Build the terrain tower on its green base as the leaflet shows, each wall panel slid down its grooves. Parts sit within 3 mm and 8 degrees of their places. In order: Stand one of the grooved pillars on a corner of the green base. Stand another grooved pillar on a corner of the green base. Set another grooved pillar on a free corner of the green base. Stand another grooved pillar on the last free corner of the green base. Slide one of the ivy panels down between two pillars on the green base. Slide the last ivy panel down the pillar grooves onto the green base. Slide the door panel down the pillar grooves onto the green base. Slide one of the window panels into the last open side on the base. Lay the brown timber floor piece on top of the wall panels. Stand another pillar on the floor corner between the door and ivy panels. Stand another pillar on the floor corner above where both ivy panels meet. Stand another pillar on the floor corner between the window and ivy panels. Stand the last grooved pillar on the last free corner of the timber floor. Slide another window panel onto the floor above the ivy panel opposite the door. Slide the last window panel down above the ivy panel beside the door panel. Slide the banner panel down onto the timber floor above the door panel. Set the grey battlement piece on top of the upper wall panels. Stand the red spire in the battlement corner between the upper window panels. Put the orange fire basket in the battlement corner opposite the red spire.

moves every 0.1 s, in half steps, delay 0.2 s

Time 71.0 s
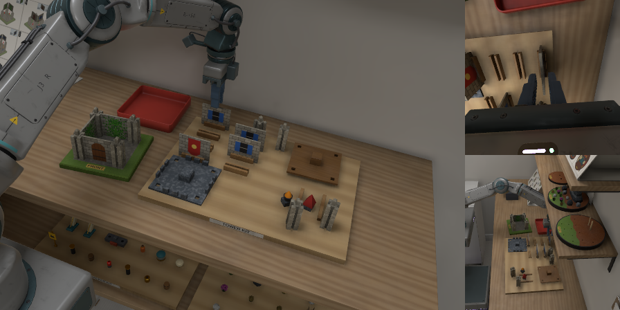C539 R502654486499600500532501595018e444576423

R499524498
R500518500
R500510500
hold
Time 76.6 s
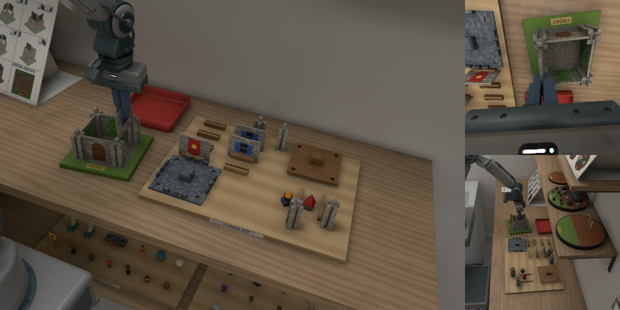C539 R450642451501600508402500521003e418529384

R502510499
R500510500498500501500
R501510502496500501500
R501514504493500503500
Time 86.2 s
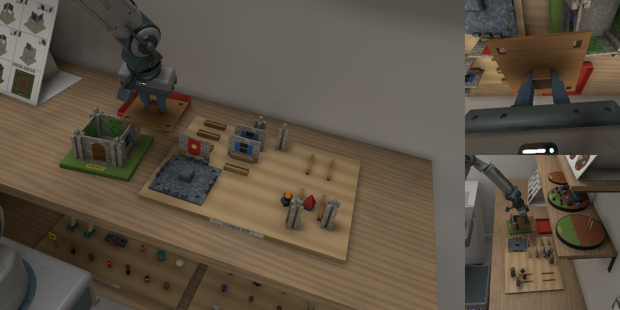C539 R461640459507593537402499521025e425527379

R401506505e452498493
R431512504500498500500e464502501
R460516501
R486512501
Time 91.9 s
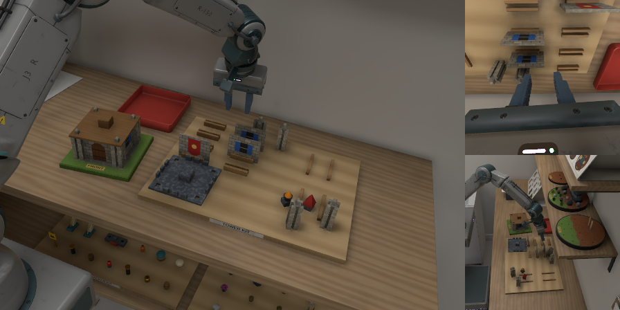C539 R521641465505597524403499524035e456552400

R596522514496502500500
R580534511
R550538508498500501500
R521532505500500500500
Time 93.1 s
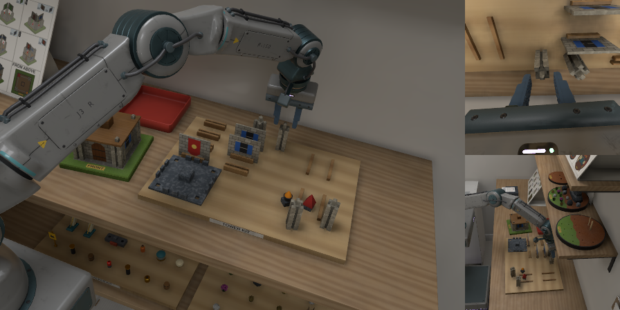C539 R546653469504598521403499525035e474575405

R500528500
R500520500
hold
hold
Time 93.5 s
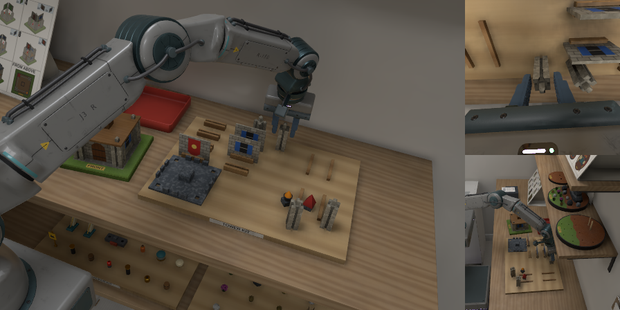C539 R546659469504598521403498526035e475577406

hold
R500500500500500500465
hold
hold
hold
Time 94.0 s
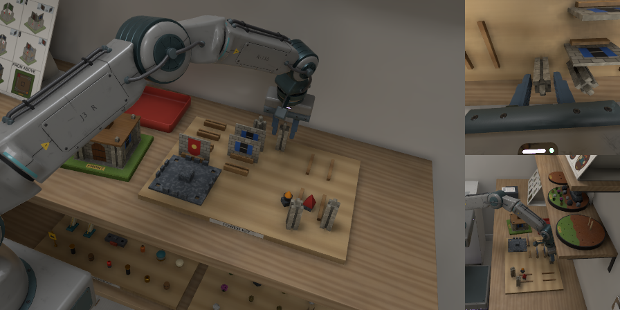C539 R546659469504598521403499526023e475578406

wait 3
R500494500
R500486500
R500462500e490488502
R497438499
R493414498
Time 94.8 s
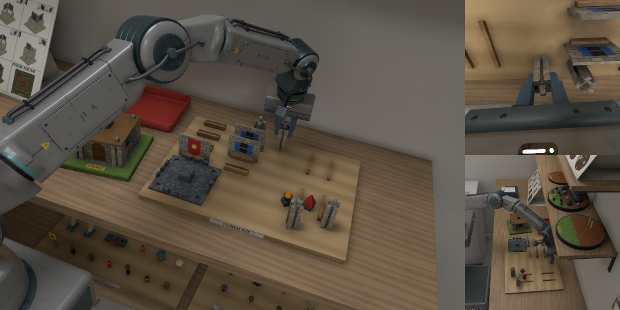C539 R546658468504598521403498526023e474576406

R483406496
R458416491
R428438486
R406460481500498500500
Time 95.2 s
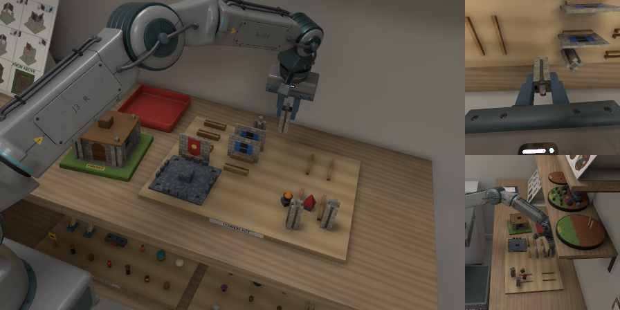C539 R544640468504598521403499526023e469566404

R397478478
R394490477498498501500
R392494478498498501500
R392496478
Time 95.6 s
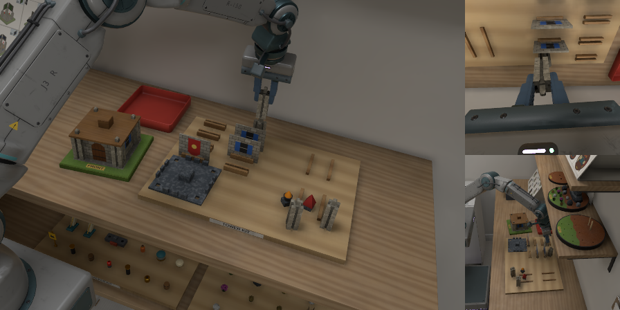C539 R524633464504598521403499525023e453548399

R392496478
R393496480500498500500
R395496479
R395496479
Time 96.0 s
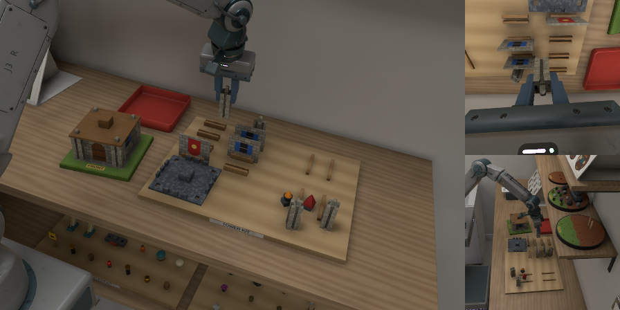C539 R502632460505598521403499524023e439537391

R392496478499498503500
R392496478e447470459
R393496480500498500500
R393496480500498500500
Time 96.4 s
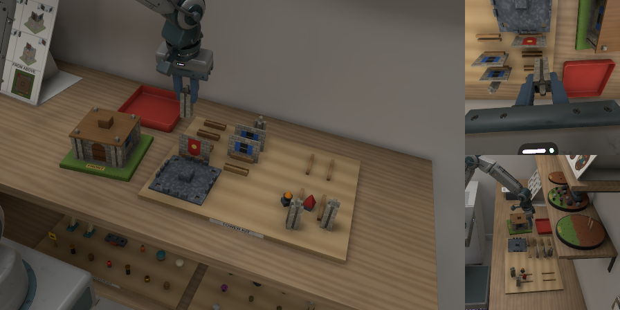C539 R479631456504598521403499523023e428529382

R393496480
R395496479500498500500
R393496480500498500500
R392498478
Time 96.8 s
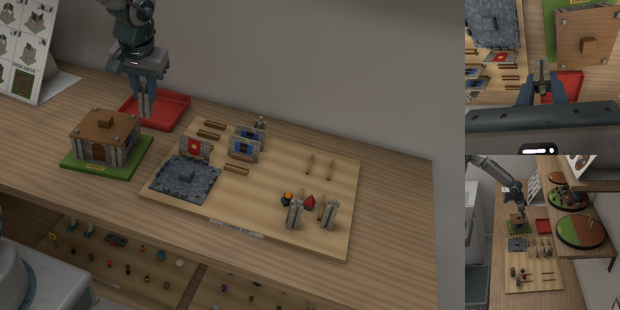C539 R457630451504598521402500522023e419524372

R395504479499498503500
R402514481
R414524484500498500500
R442530491500498500500
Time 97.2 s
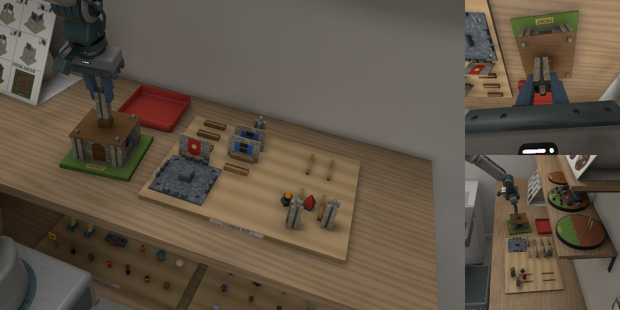C539 R435630447504598520402500521023e415522364

R472528494
R491518499
hold
hold
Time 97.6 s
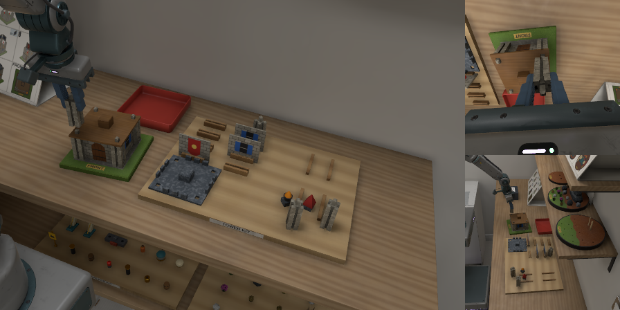C539 R424636445504598520402500520023e413522366

hold
R502502499
R500506500
R500510500
R500512500
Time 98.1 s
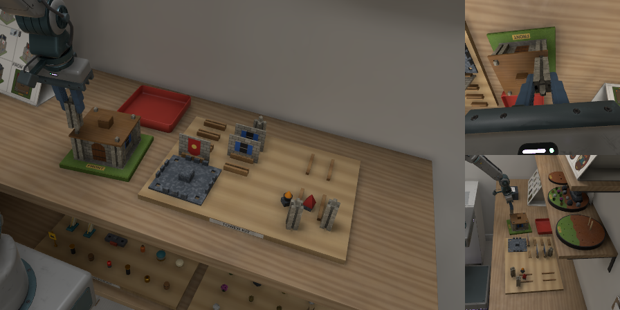C539 R424637445504598520402500520023e413523366

R500512500
R500512500
R500512500
R500510500
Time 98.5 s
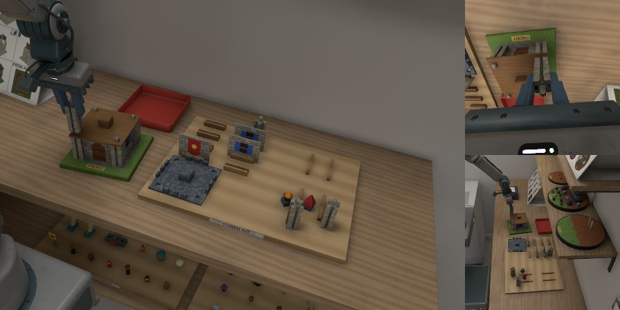C539 R424639445504598520402500520023e412523368

R500506500
hold
R502502499
hold
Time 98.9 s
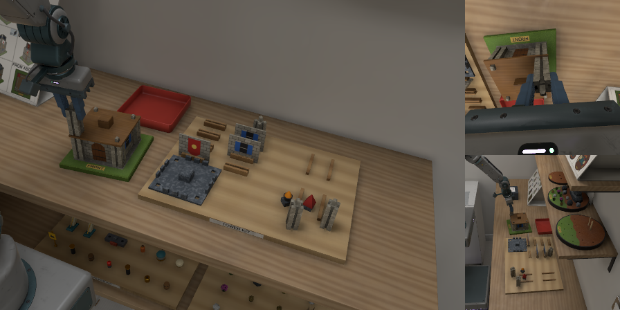C539 R424641445504598520402500520023e412523369

hold
R500500500500500500510
hold
hold
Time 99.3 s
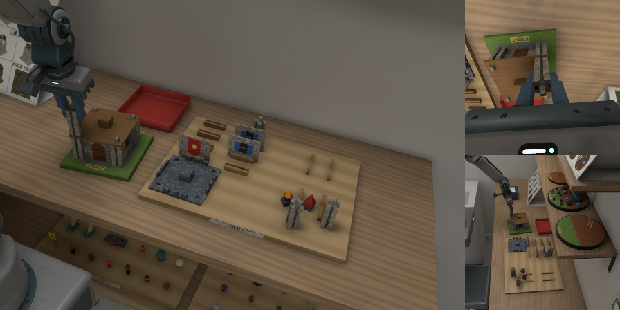C539 R424641445503598520402499520031e412523369

hold
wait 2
R500484500500500500505
R502466499
R504442499
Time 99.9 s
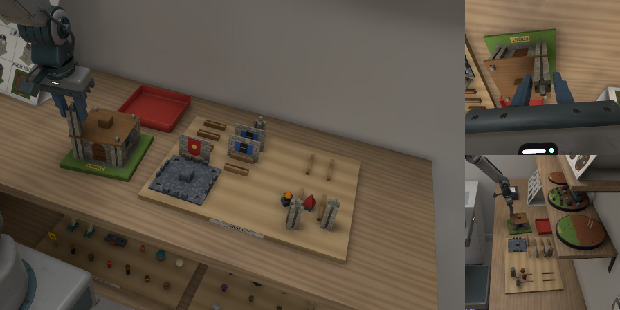C539 R424640445504598520402500520038e412523368

R511430496
R539442485498498501500
R571466474496498501500
R594494467494498502500
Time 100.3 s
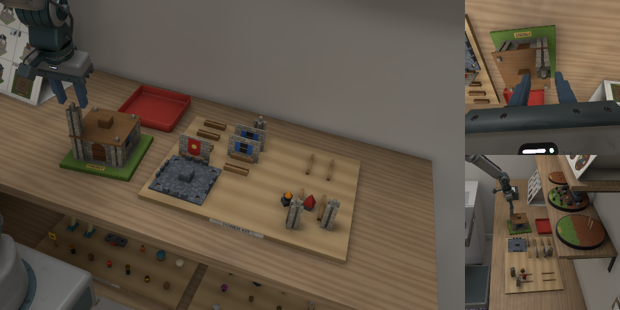C539 R426629444503598520402499519038e415521359

R604510465494496500500
R607518462
R607518462496496500500
R607518462494496500500
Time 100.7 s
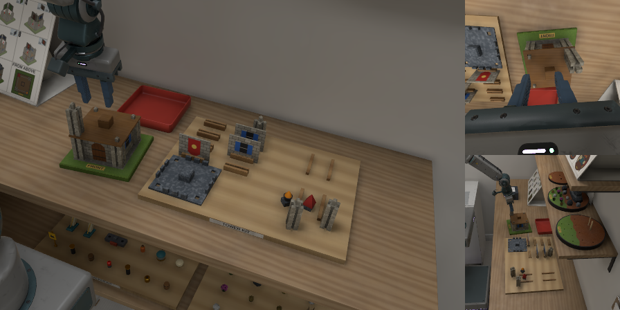C539 R446628438502599517401499517038e419521359

R608518464494496500500
R607518462494498500500
R609516461496496500500e526514544
R607518462496496500500e532518548
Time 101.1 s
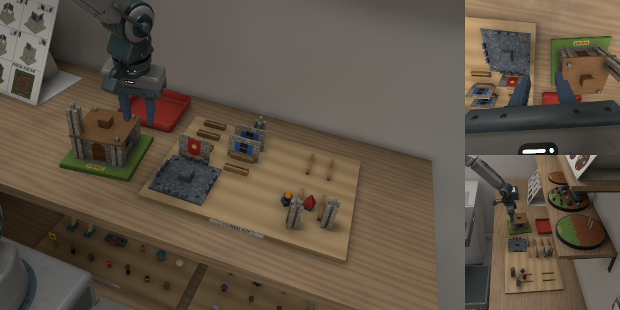C539 R471632429500599513401499514038e424523366

R606518464493496498500
R607518462
R609518461496496500500
R607516462494496500500
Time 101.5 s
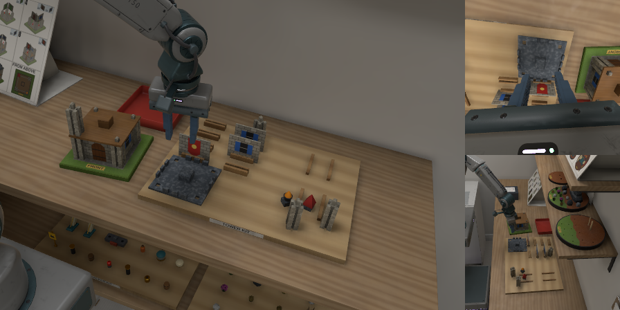C539 R491635422500600510401499512038e433527375

R608516464494496500500
R607518462494496500500
R607518460495498498500
R607518462495498498500
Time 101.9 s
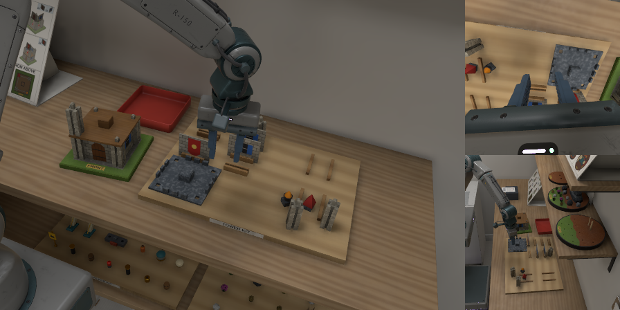C539 R513639414499600506400498509038e447534382

R606518464496496500500
R601526467496496500500e574554518
R589534469496498500500e567556517
R558536479
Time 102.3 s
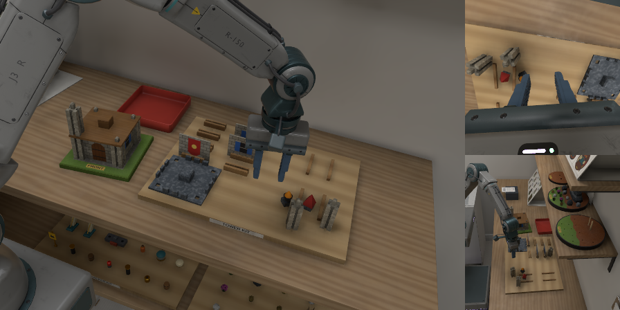C539 R536643406499600503400498507038e463544386

R528532489
R509518496499498498500
R502508499
hold
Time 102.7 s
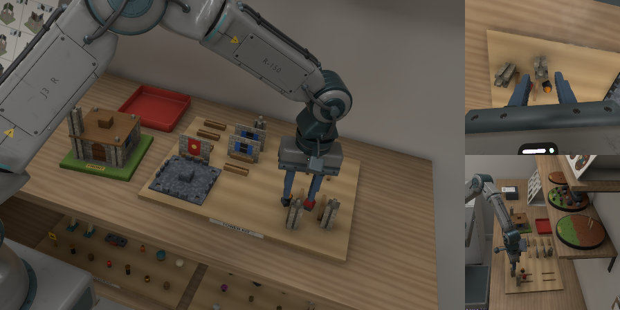C539 R546650402499600501400499506038e470551387

hold
R498512501
R498526501
R500536500
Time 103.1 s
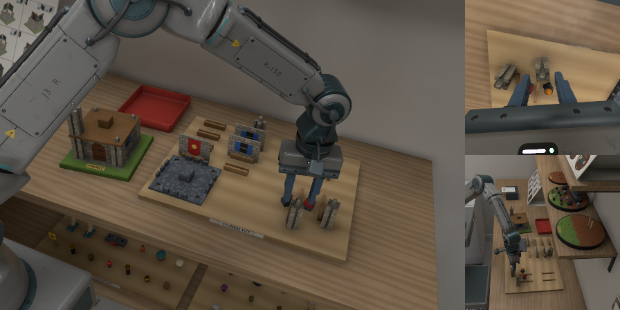C539 R546651402499600501400499505038e470551387

R500536500
R500528500
R500518500
R500508500
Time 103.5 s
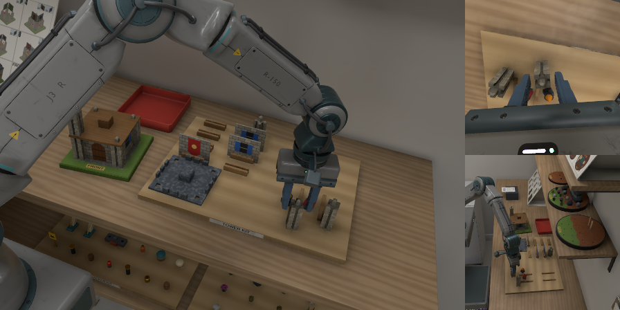C539 R546658402499600501400499506038e472554389

hold
R500500500
hold
R500500500500500500462
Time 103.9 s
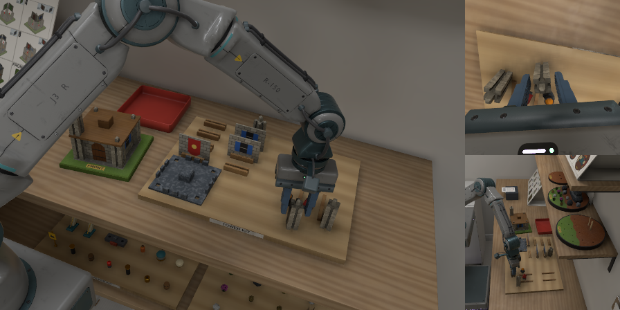C539 R546660402499600501400499506038e473554389

hold
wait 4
R498498501
R493488503
R482476509500502500500
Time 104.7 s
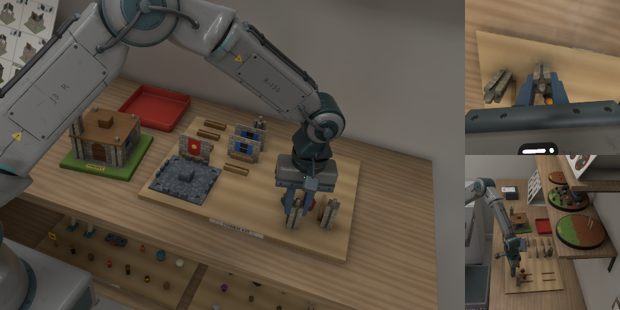C539 R546660402499600501400499506023e473554389

R458468523
R433464537500502500500
R416466548500502500500
R408470551500504500500e427460512
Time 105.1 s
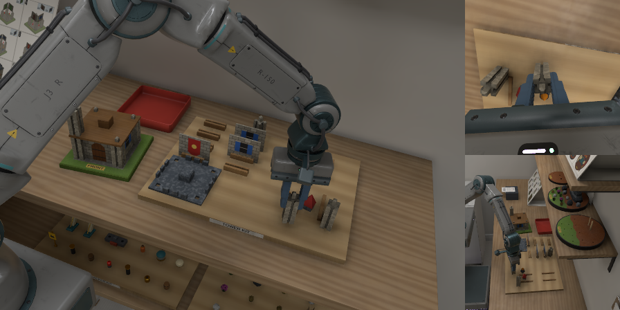C539 R540655405499600501400499506023e465548389

R405476553e427466512
R405476553500504500500
R405478553
R407478552501504502500
